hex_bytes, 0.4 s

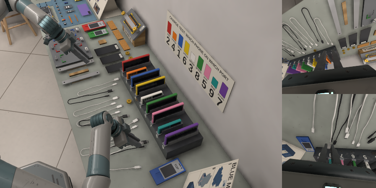R -18 1050 620, 52 84 14, -26 0 97, 15. L -286 911 1039, 52 85 8, -15 0 99, 24. Base. Camera 1122, 0 75 66, 100 0 0

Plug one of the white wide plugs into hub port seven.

7CFA919847378016EAFFF801805802800800800D00800800800
